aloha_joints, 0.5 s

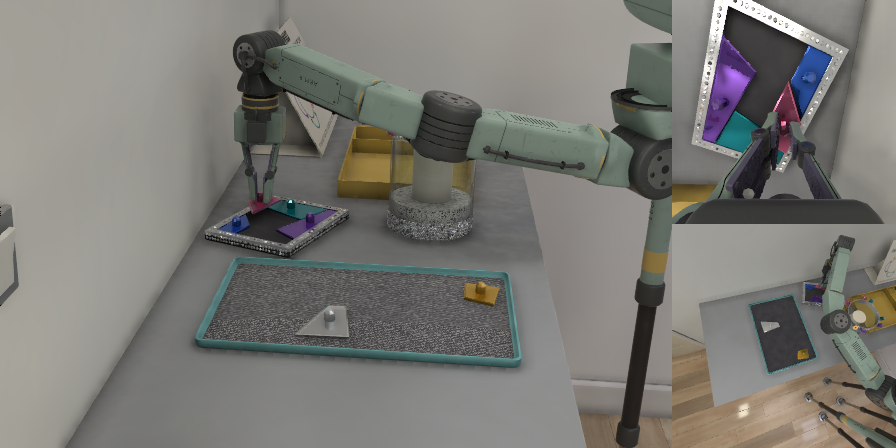R joints -10 101 84 57 83 101 57, 838 -217 63, 0 0 -100, 96 -28 0, 12. Torso joints 604. Base. Camera 1052 1535 661, -18 -92 -35, -98 19 2
[-0.170, 1.771, 1.473, 0.999, 1.451, 1.760, 1.003, 0.10, 0.604, 0.000, 0.000, 0.000]

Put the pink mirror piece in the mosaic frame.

[-0.178, 1.754, 1.481, 1.014, 1.458, 1.744, 0.998, 0.00, 0.604, 0.000, 0.000, 0.000]
